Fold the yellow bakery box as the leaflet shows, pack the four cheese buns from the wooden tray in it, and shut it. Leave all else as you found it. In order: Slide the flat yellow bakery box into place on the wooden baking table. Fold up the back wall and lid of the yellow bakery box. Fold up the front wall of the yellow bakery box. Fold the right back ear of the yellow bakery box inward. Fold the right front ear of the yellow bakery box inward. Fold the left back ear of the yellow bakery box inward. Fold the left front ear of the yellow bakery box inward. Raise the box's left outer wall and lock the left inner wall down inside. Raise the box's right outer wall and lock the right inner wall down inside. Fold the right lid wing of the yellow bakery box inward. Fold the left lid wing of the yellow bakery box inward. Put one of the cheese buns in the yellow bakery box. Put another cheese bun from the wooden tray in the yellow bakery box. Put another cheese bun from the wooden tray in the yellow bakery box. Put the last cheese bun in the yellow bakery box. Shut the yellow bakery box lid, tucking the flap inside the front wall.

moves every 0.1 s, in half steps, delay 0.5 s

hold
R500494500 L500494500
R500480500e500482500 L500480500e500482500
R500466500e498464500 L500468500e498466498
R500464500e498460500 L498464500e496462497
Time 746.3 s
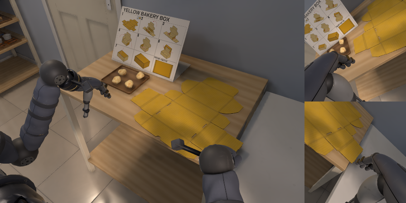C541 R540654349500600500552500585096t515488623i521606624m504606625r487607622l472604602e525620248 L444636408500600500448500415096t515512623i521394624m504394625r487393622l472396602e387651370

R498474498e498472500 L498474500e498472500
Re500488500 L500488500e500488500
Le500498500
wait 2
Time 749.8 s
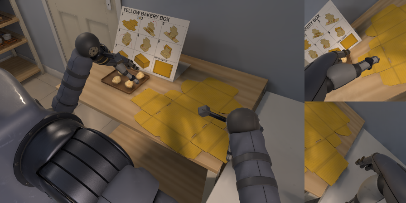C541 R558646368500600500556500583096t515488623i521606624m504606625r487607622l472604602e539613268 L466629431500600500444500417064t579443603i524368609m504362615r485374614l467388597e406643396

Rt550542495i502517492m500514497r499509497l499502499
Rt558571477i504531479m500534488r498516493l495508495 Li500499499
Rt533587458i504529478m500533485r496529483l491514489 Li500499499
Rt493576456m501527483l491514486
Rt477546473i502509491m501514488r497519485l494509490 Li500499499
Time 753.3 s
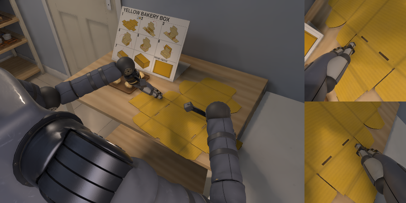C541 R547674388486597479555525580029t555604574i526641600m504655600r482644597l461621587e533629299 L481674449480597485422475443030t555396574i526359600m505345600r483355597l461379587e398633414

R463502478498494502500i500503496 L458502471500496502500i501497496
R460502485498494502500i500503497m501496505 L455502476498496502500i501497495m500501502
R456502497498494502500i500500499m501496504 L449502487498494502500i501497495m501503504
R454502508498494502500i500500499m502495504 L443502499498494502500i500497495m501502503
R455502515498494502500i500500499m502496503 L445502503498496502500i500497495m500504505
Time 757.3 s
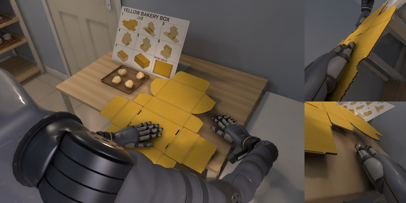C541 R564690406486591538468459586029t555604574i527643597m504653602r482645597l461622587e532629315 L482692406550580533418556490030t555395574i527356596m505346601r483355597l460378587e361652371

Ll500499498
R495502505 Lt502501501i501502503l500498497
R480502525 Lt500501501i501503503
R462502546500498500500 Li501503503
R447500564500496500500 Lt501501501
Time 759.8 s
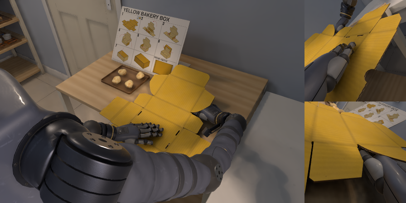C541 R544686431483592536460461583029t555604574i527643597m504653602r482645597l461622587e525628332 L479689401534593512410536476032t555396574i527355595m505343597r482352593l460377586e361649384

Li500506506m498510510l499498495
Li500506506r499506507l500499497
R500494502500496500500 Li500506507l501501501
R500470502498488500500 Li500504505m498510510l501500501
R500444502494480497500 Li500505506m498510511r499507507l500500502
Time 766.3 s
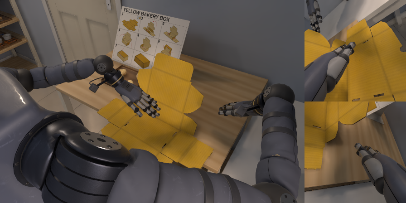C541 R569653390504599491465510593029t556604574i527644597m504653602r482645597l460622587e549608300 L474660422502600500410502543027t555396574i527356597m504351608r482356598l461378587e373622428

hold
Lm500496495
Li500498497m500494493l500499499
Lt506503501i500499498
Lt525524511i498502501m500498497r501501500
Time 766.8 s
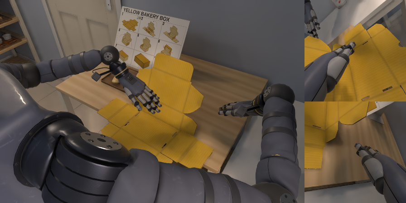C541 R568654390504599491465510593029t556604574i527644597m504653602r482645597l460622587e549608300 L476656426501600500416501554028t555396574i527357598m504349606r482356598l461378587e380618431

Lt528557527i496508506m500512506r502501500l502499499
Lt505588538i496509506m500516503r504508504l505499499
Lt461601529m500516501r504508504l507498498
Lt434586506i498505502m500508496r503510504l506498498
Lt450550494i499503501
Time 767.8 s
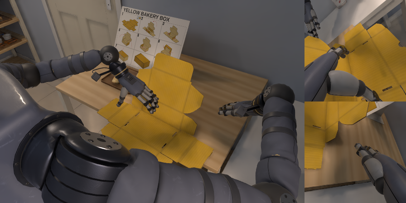C541 R568654390504599491465510593029t556604574i527644597m504653602r482645597l460622587e549608300 L475656426501600500416501554096t532523616i521369607m504369609r487367603l468376584e379618431

R446508446492508499500 Lt500489508i500512509m500512509r500512509l501512510
R434508432488512498500 Lt500492504i500513508m500513508r500512508l501511508
R429510427488512498500 Lt500495502i500512507m500513507r500512507l500511507
R427512427488512498500 Lt500497502i500511506m500512505r500511506l500511506
R427512427488512498500 Lt500497502i500511504m500511502r500511503l500505503
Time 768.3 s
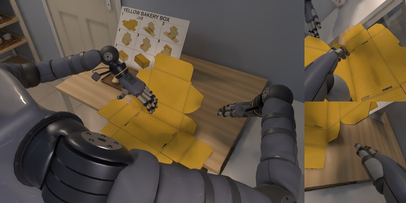C541 R567654388504599489465511593029t556604574i527644597m504653602r482645597l460622587e549607299 L475656426501600500416501554096t515534609i521373609m504372611r487372607l470379589e379618431

R427512429488512498500 Lt500495503i500510502m500510501r500511501l500502501
R427512429486512498500 Lt500492504i500508501r500511500
R427512429486512498500 L500500500t500492504i500506500m500506500r500505500
R425514430488510498500 Lt500489503r500503500
R422516432492508501500 Lt500489502
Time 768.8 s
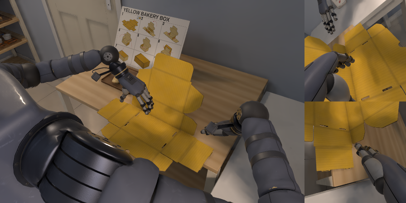C541 R548657368505597478477522595029t556604574i527644597m504653602r482645597l460622587e548603279 L475656426501600500416501554096t515520619i521394624m504395625r487393621l473404607e379618431

R419522440498502502500
R415530449504494501500 Lt500495500
R414538459508488501500 Lt500497501i500502501m500502501
R413544465513482504500 Lt500499500i500500501m499500500
R411548477517486505500 L506510499504504499500i500499500
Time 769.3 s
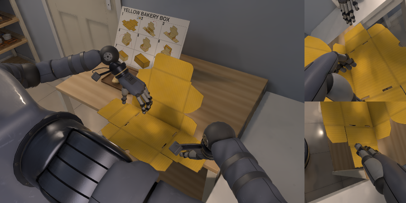C541 R527660348505594467487533594029t556604574i527644597m504653602r482645597l460622587e546594265 L475656426501600500416501554087t515507624i521406625m504406625r488405621l473404607e379618431

R409548489518494503500 L517526495509506495500i500499499m500499500
R410550503518506501500e466580496 L526542492509508493500
R414550516518518501500e450598498 L532556491512510492500
R418550529518524503500e428608494 L528558493511508494500
R421552535518526503500e410608493 L517546497507502497500
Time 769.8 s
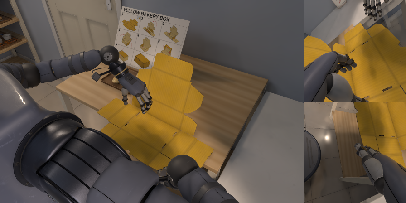C541 R506669336505596473480527594029t556604574i527644597m504653602r482645597l460622587e544592258 L475656426501600500416501554079t515500625i521407626m504407625r488405621l473404607e379618431

R443548551522524502500e417588500 L508528499504500499500
R478540571526518500500 L502512498
R505532576527512498500
R519524566522506500500
R517512543514502498500
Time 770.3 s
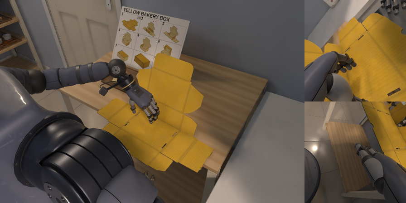C541 R481683339501599489488511599029t556604574i527644597m504653602r482645597l460622587e531615257 L482668425506599509420500560080t515501625i521406625m504406625r488405621l473404607e384623427

R509504518
R502500502502500500500
hold
hold
L498506502
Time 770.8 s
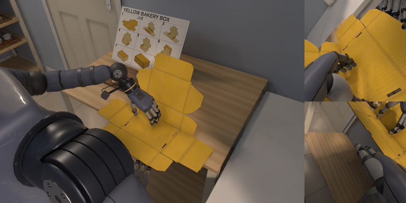C541 R476694358500599512504488599029t556604574i527644597m504653602r482645597l460622587e516632259 L484672425506599510420499560080t515501625i521406625m504406625r488405621l473404607e385624426

L493516505
R490492510 L488522508
R473480528 L488524510500498500500
R468460533498500500500r500500501 L488526508i500503501
R475440526492498501500 L491528507m500501500
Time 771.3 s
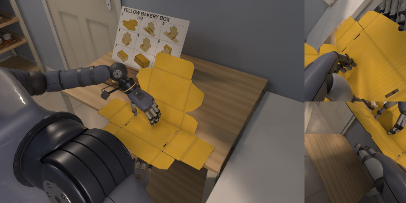C541 R476694359500599514504486599029t556604574i527644597m504653602r482645597l460622587e515632260 L483672425506599510420499560080t515501625i521406625m504406625r488405621l473404607e385624426

R492426523486498500500r500502498 Li500505502
R510420526484500499500r500500499l500501498e522514561
R521424532480500501500 Li500506501
R528432539476498500500r500502497l500502496 Li500507501
R529442543474498500500r500504495l499504494 Li500508501
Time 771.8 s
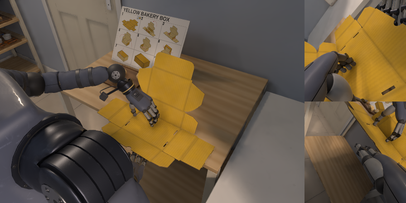C541 R471688363500599512504488599029t556604574i527644597m504653602r482643600l460622587e512636264 L482674426508599510420500560081t514499625i521403625m504405625r488405621l473404607e384625426

R527450543472500499500r500506493 Li501508501
R527460543472500499500r499507493l499504493 Lt501502500i501509501
R529470545472500499500r498508492l499503494
R529476545472500499500r497507492l500500499 Li502510501
R527482545471500501500r496505494e510480585
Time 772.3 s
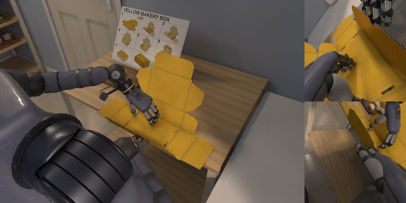C541 R474669370499600493503507600029t556604574i527644597m504653602r483640602l461619590e517641282 L482673426508599510420500560080t514500625i520403625m504406625r488405621l473404607e383625426

R525490543473502502500r496501498l500499500e520470574 Lt502501499i502510501
R522494538478502500500r495504494l499503496e524466563 Li502511501
R516498525484502499500r496502496e519474542
R510502514r496504494 Li502512501
Rm498503497 Lt502500501
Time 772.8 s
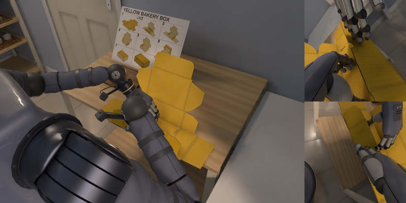C541 R480660379499594466502534594029t556604574i527644597m504653602r485645598l461621588e518641309 L482674426508599510420501559081t515500625i520404625m504406625r488405621l473404607e383625426

Rm497504496r496504495
Rm497504496r496504495
Rm497504496r497503496 Li503507501
Rr497502497 Li503505501
Rm498504495r498501498 Li503504502
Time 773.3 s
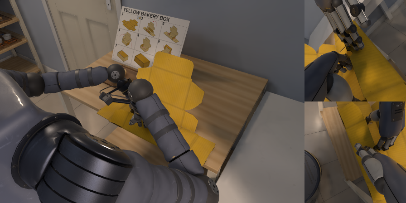C541 R483658384499588453502547588028t556604574i527644597m506651604r483645596l461621588e522635322 L482674426509599510419501559080t515501623i520407625m504406625r488405621l473404607e383625426

hold
Rm497503496r498502498 Li503503501
Rm497504494r498501498 Lt501500500i503502500
Rm497505493r499500500 Li503501500
Rm497504494r499499501
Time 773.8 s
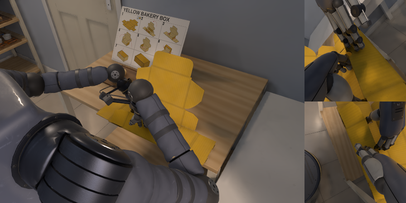C541 R483658384499588453502547588029t556604574i527644597m505653603r481648594l461621588e522635322 L482673426509599510419502559078t515501624i521410625m504406625r488405621l473404607e383625426

R501504496504502499500r500498503e508496487 Li503500501
R493506483514502498500r500499502e524492466
R483512467524502500500m498502496r501498502e525498439 Li503499500
R475518453530502501500m499502497r501498502e514510417
R473526447533502499500m500500501r501499501 Li503498500
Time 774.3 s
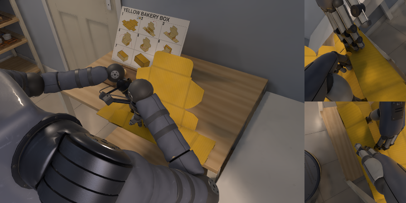C541 R483658384499588453502547588029t556604574i527644597m505653603r481648593l461621588e522635322 L482673427509599510419502559078t515500624i521410626m504406625r488405621l473404607e383625426

R473534445533500499500m502498504r501500501
R500532441530496501500e506488367 Li503497500
R543526438524490502500
R574522437518488501500r500499500 Lt500502500i503497500
R583518439516486503500m500499501 Li503497500
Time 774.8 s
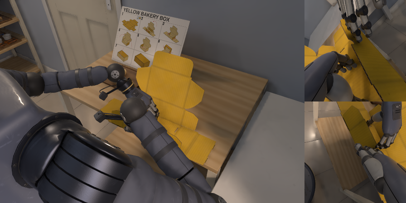C541 R479661376499596473503527596031t556604574i527644597m502656597r482645597l461621588e526635310 L482673427509599510419502559077t516500624i521409626m504406625r488405621l473404607e383625426

R583516441516486503500 Li503496500
R585516443516486503500r500499500 Li503495499
R586514448513488504500r500499500
R589510452511494506500r499504495 Li503495499
R577500475503506507500 Lt500503500i503495500
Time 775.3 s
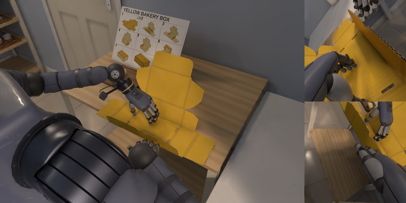C541 R487669359500600497496503600030t556604574i527644597m504654601r483644599l461621588e533625274 L482673427509599510419502559077t516500624i521409626m504406625r488405621l473404607e383625426

R552488503492520511500 Li503494500
R534480524486528512500l500499500
R527480533482528511500
R524478537482528513500r500499500
R524478537482528513500l499504495 Lt500504499i503493499
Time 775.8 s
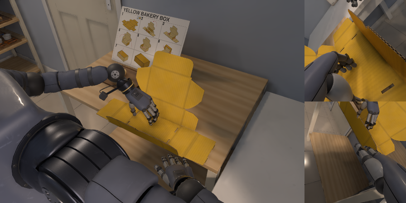C541 R508672346497600509486491599029t556604574i527644597m504653602r483640604l460621587e543586255 L482673427509599510419501559077t515499624i521408625m504406625r488405621l473404607e383625426

R523480534484526509500r500503496 Lt500505499
R519484530486520508500
R513490520491512507500 Li502492499
hold
R501500504 Lt500505500
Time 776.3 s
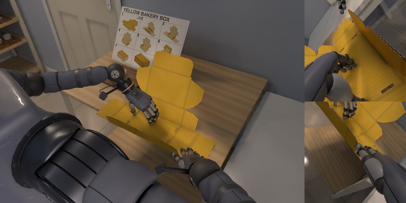C541 R518666351486599497513505599029t556604574i527644597m504653602r483640603l461618591e544585257 L482673427509599510419501559077t515499625i521408626m504406625r488405621l473404607e383625426

hold
hold
Li501498500
Lt501499500i500503501m500501500
R503504507 Lt501493500i499506501m500502500
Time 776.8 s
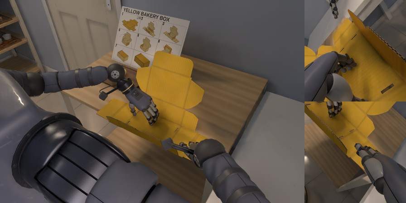C541 R521663356479597491525514596029t556604574i527644597m504653602r483641602l461621588e545592261 L482673427509599510419501559079t515499624i521406625m504406625r488405621l473404607e383625426

R505504507 Lt501488501i499509501m500504500
Lm500503500
Lt502494501i500507501m500501500r500506500l500505502
hold
Rr500501498l500500499 Lt502496500i500506501m500499500
Rt511493502i499498501
Rt528467515i497495504m500495503r500502497l501500499
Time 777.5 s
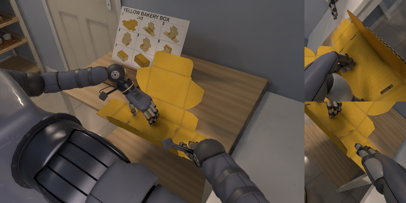C541 R521663356480597491525514596029t556604574i527644597m504653602r483642602l461621588e545593261 L482674426508599510420501560079t513499625i521403625m504408625r488405621l473404607e383625426

Rt524433531i496491507m500489505r502496501l503503497
Rt493406538i496489508m500484505r504491504l505505495
R502502502500502500500t447400523m500486502r504491501l507505495
Rt439425503r502499497l505504495
Rt455459491m500495499r501500497
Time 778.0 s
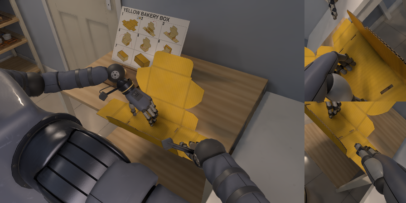C541 R522663356480598491525514596030t558603575i527643598m504653602r483640603l461619590e545593261 L482674426508599510420501560079t513499624i521403625m504409625r488411621l472409609e383625426

Rt480482490i499500500m500497500r500499499
Rt492494494
Rt495498496 Lt502497501
R506502511t498507505i500491507m500491507r500492507l502492508 Lt502498501i500505501m500499500
R512502522502504502500t499512509i500487510m500488510r500488510l502489511 Lt502499501i500504501
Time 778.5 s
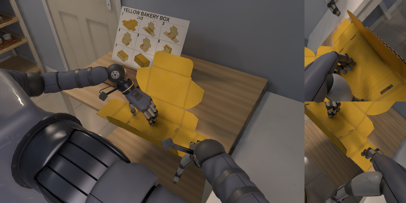C541 R522663356480598492526514596096t537481617i522630607m504633608r487632605l468623586e545593261 L482674426508599510420501560079t513499624i521403625m504409625r488411621l472409609e383625426

R521502534505508505500t500511509i500487510m500488510r500489509l501488510 Lt502500500m500499500
R529504545507510505500t500508505i500488508m500488508r500489508l500489508 Lt502499500
R534504552507510505500t500505503i500488508m500487508r500489507l500488508 Lt502495500i500506501m500501500
R535504557507510505500t500504502i500489506m500487505r500488506l500489506 Lt502496501
R535502557507512505500t500504502i500487504m500488502r500488504l500490505 Lt502497501i500505501
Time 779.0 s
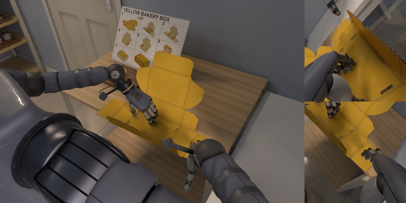C541 R522663357480598492526514596096t515465608i521628609m504628610r487629606l470621588e545594262 L482674426508599510420501560079t513499625i521403625m504408625r488411621l472409609e383625426

R533502556507512505500t500506503i500486502m500488500r500489502l501491504e501528533 Lt502498501m500499500
R533504556507512505500t500508504i500490500m500487500r500487501l501491503e500526535 Lt502499500i500504500
R535504557507512505500t500509505i500493499m500487501r500488500l500490501 Lt502497500i500505501
R533504554507512505500t500510503i500492499m500487500r500489500l500495500 Lt502495500i500506501m500501500
R533504554509512506500t500509502i500490500m500489501r500489500l500497500 Lt502496501
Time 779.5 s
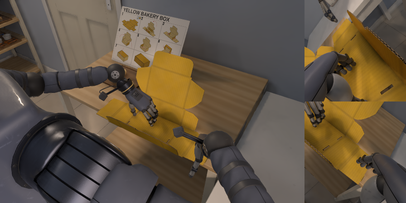C541 R529663369475597500533509594096t515479618i521609623m504607625r487609620l472599605e545602268 L482674426509599510420501560079t513500624i521403625m504408625r488411621l472409609e383625426

R533504556509512506500t500511501i500491500m499495500r500495500l500499500 Lt502498501i500505501m499500500
R535504557507512505500t500513500m499497500r500495500 Lm500499500
R533504554507512505500t500511500m500499500r500496500 Lt502499500i500504501
R531504554507510505500t500511500r500497500 Lt502497500i500505501
R528504547505510505500t500503500i500497500m500498500 Lt502495500i500506501m500501500
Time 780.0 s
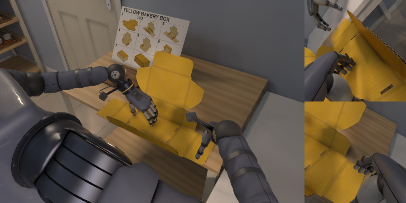C541 R538663384470595509544505590082t515491624i521589626m505587625r487590622l473584609e544610277 L482674426508599510420501560079t513500624i521403625m504408625r488411621l472409609e383624426

R522504536506508503500t501512499i500492499m500496499 Lt502496501
R502510527504504503500t500501500i500499500m500499500 Lt502497501i500505501
R471522526t500502500i500503500m500501500 Lt502499501m500499500
R442534529t500498500 Li500504501
R425540534 Lt502498500i500504501
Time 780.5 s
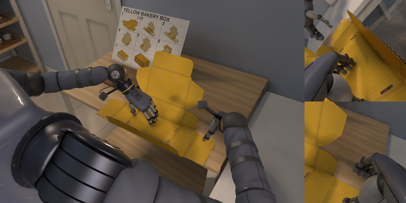C541 R546664397466592519552501585059t515507624i521581626m504581625r487581622l473583609e543616289 L482674426508599510420501560080t513500625i521403625m504407625r488411621l472409609e383624426

R428532518498502498500m500501500 Lt502494500i500506501m500501500
R445510487495502493500
R457492466492500488500
R453488464490498486500 Lt502495501
R445490476487498484500e496506499 Lt502497501i500506501
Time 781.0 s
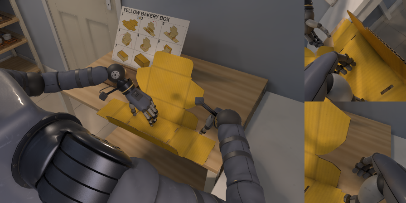C541 R542668407465590524556500583051t515514624i521580625m504579625r488581622l473583609e540622295 L482674426508599510420501560079t513500625i521403625m504408625r488411621l472409609e383624426

R444490493485500481500i501498500e492512523 Lt502498501i500505501m500499500
R443494511489502482500e483520540 Lt502499500
R443500527494506487500 Li500504500
R449506538500510490500i501498500 Lt502497500
R460512546504514490500 Lt502498501i500504501
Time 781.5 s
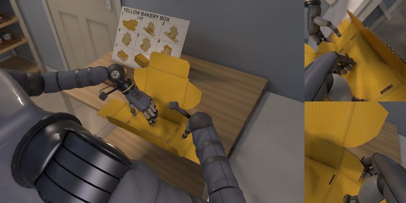C541 R528670404471594520556500583052t515513624i520581625m504580625r488581622l473583609e535627293 L482674426508599510420501560079t514499624i521403625m504408625r488411621l472409609e383624426

R473516550505516493500 Lt502499501
R485520552507516493500
R493518539505512495500i500501500
R499510520502506498500 Lt502496500i500506501m500501500
Ri500502500 Lt502494500
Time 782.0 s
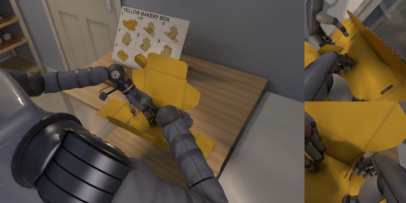C541 R513668404486598513559497580052t515513624i521580625m504580625r488581622l473583609e529633303 L482674426508599510420501560080t513500624i521403625m504408625r488411621l472409609e383625426

Li500507501
Ri500503500 Lt502495501i500506501
Lt502497501
Lt502498501i500505501
R504506503i500503500 Lt502499500m500499500
